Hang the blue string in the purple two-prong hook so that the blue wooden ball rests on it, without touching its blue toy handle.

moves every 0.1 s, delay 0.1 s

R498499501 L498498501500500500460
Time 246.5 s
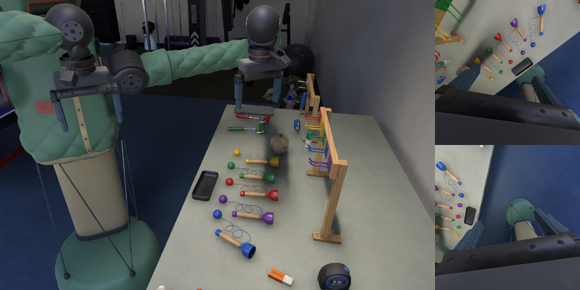C531 R425580408500600500408500460110e312535354 L527585453500600500408500460110e539572571

L495503499500499499460
L490510496499498499460
L483520492498495498471
L477528489496493497500
L472534487495490496500
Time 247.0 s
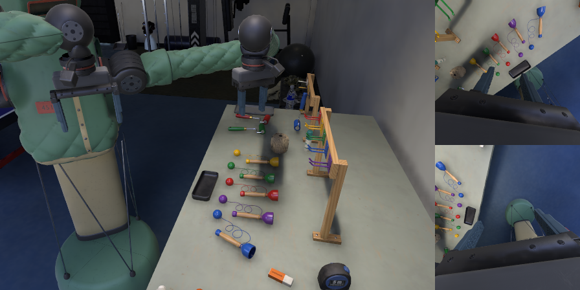C531 R425580408500600500408500460110e312535354 L522592450502600498411501455055e539573571

L471537486494488495500
L470540485493486494500
L472539485493486494500
L473540485493485494500
L475539486493485493500
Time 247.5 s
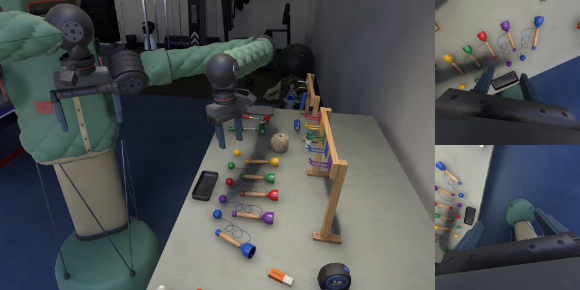C531 R425580408500600500408500460110e312535354 L507614442515598489425504434055e540571567

L475541486492485493500
L476542486492485494500e504475464
L478544486493485494500e504471455
L482543487493487494500e502475449
L487541489494490495500
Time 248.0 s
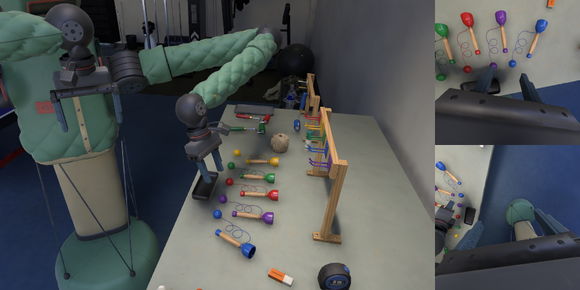C531 R425580408500600500408500460110e312535354 L496638433531594484447503415055e542558549

L492536492496492497500
L496530494497494498500
R499498501 L499522496498496498500e504513481
L500513498498498499500e503515490
L500505500499499500500e502508496
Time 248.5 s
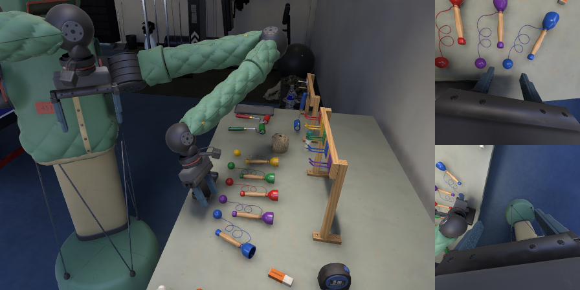C531 R425580408500600500408500460110e312535354 L493656430538591483458501409055e543557531

L499499501
hold
hold
L499498500
hold
L498497501
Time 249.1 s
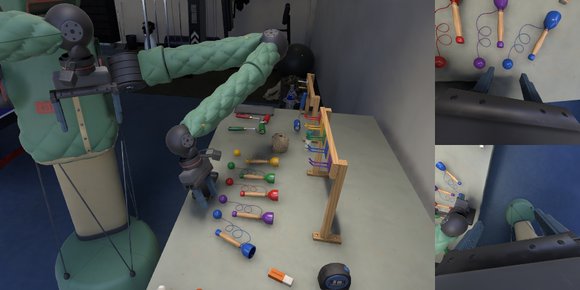C531 R425580408500600500408500460110e312535354 L493657429538591482459500409055e544559531

L498496501
hold
hold
L499500500
L502505499e501509496
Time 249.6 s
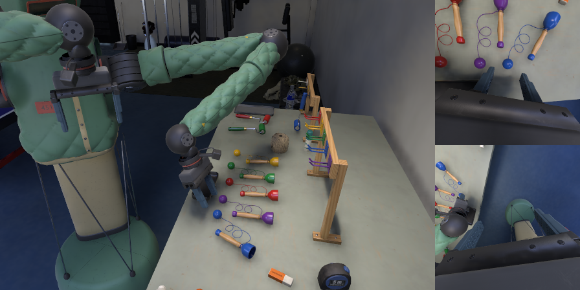C531 R425580408500600500408500460110e312535354 L493656429538591482459500409055e544559531

L506511497e503518499
L508517497e503522498
L508520497e503524498
L507518496e503521498
L506515497e502518498
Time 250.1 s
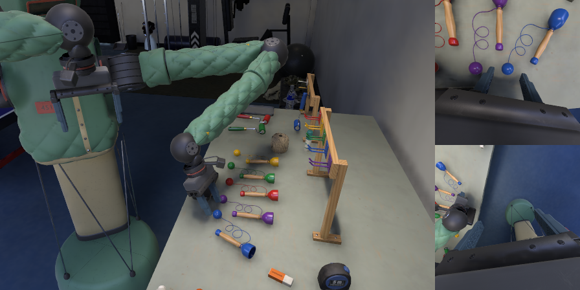C531 R425580408500600500408500460110e312535354 L497664428538591483459500409055e545568532

L504510498e501513497
L502508499e501511497
L501503500e500506497
Le500503498
hold
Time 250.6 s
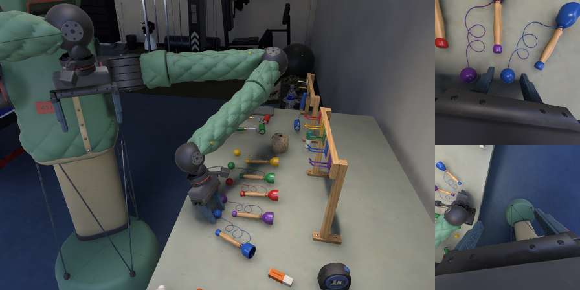C531 R425580408500600500408500460110e312535354 L499670427538591483459500409055e546575532

L499498500500501500460
L499498500500501500460
L499498501500500500460
L499499501500500499470
hold
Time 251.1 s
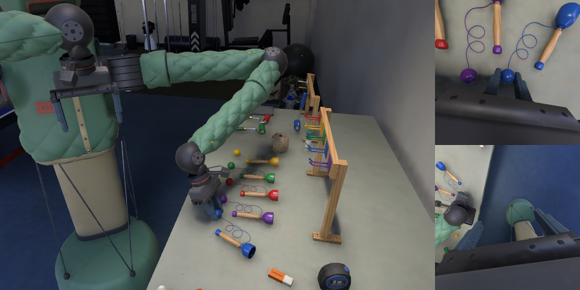C531 R425580408500600500408500460110e312535354 L499670427538591482458500409028e546575533

L498498500500500500500
hold
hold
hold
L500490501e500504502
L502480500e500507508
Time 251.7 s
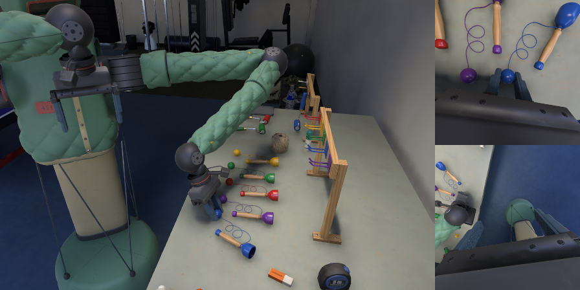C531 R425580408500600500408500460110e312535354 L499670426538591482458500409028e546575533

L504469500500499501500e499501510
L506460499501498503500
L508455498502497505500
L511453498503496506500
L514453498503495508500
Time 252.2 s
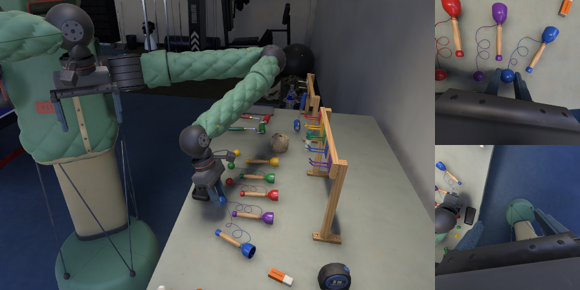C531 R425580408500600500408500460110e312535354 L502653426535592484460499408028e545575541

L516454497503495509500e498489508
L519455497503494509500
L522456496503494509500
L526460496503494509500
L530463495503494509500
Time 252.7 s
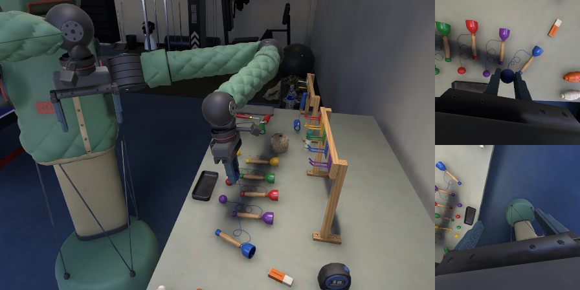C531 R425580408500600500408500460110e312535354 L513629424520598492470498405028e544571547

L534466494503495509500
L535469493503495508500
L536472493503495507500e500489489
L537475493502496505500
L533480494501498503500
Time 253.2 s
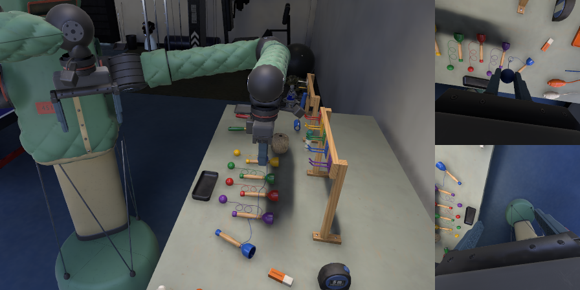C531 R425580408500600500408500460110e312535354 L532611421503600499480499402028e544567547

L529484495
L523489496
L517493497
L508496499
L501497500
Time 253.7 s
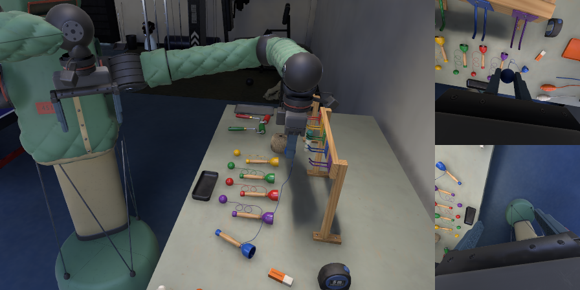C531 R425580408500600500408500460110e312535354 L547605418500600500482500402028e544565544

hold
hold
hold
hold
hold
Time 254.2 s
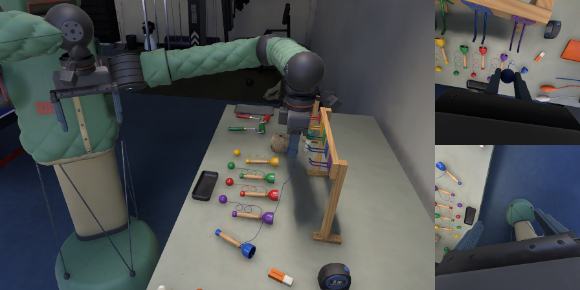C531 R425580408500600500408500460110e312535354 L548604418500600500482500402028e544565544

L498498501
hold
L498498501
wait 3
L506498499
L513497496
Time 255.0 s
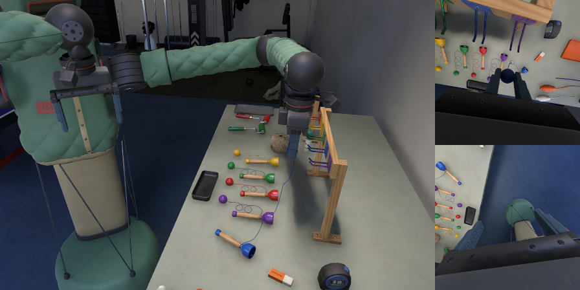C531 R425580408500600500408500460110e312535354 L548604418500600500482500402028e544565544

L516497496
L516498496
L515498497
L514498497500500500500e500493488
L514498497e500493488
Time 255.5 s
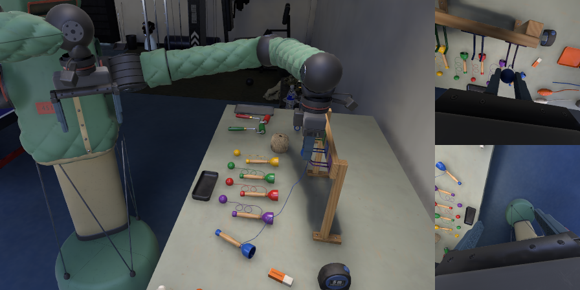C531 R425580408500600500408500460110e312535354 L558604416500600500482500402028e544565541

L514499497e501499487
L511503499e501501489
L508505499
L504504500
L501504500
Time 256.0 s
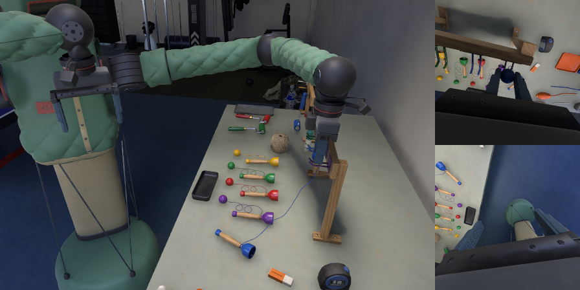C531 R425580408500600500408500460110e312535354 L564606415500600500482500402028e544564540

hold
L499499501
hold
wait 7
L498499500
hold
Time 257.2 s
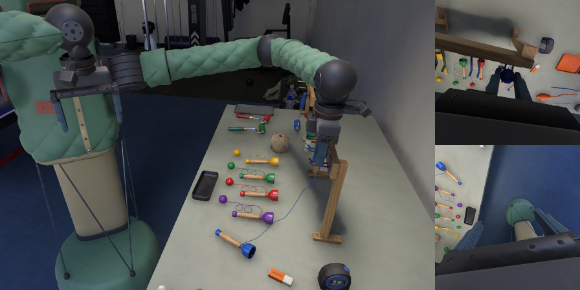C531 R425580408500600500408500460110e312535354 L565608415500600500482500402028e544565540

L499500500
L499500501
L499498501
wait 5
L498498501500500500527
hold
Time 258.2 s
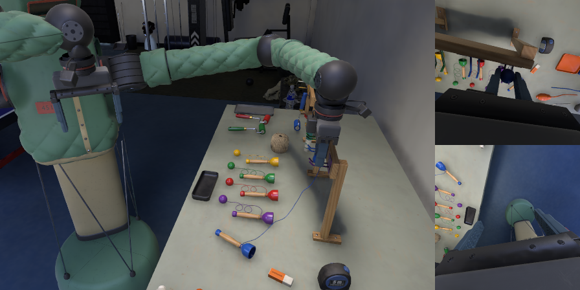C531 R425580408500600500408500460110e312535354 L565608414500600500482500402028e544565539

hold
hold
L498495500
L498487500
L496477501
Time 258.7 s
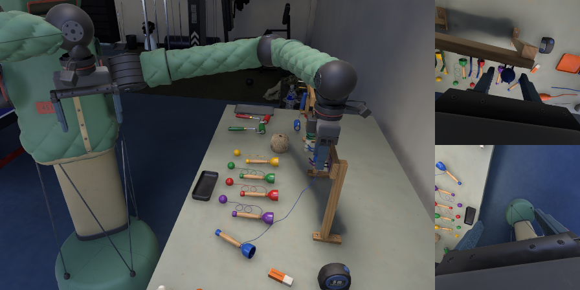C531 R425580408500600500408500460110e312535354 L565608414500600500482500402055e544565539

L490467503
L484462504
L476461505e498487495
L471464506
L470470506
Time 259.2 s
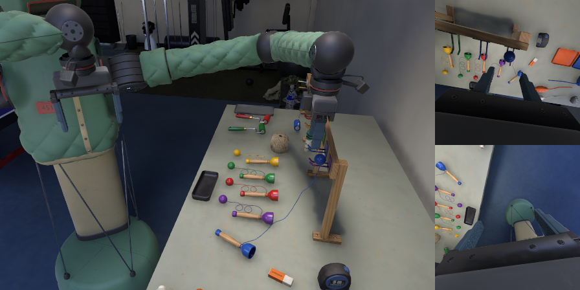C531 R425580408500600500408500460110e312535354 L558591416500600500482500402055e544561539

L472478506
L477485505
L484490504
L491494502
hold
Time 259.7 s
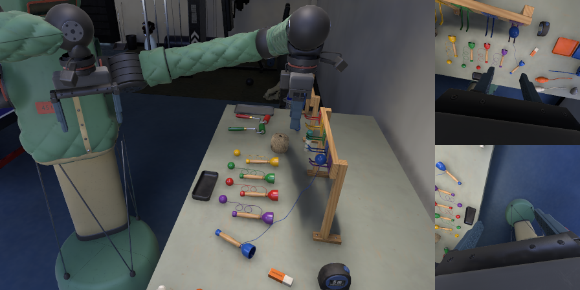C531 R425580408500600500408500460110e312535354 L546581418500600500482500402055e543558540

hold
hold
hold
hold
hold
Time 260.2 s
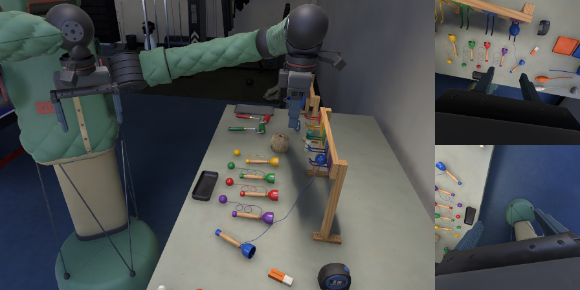C531 R425580408500600500408500460110e312535354 L545581418500600500482500402055e543558540

hold
hold
hold
hold
hold
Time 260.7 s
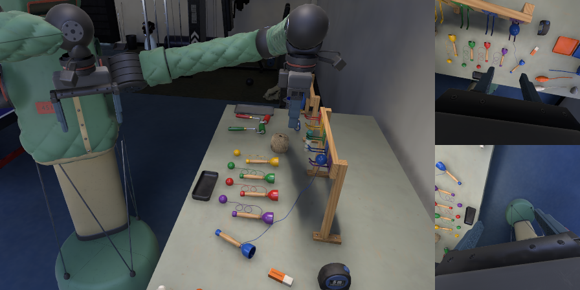C531 R425580408500600500408500460110e312535354 L545581418500600500482500402055e543558540

hold
hold
hold
hold
hold
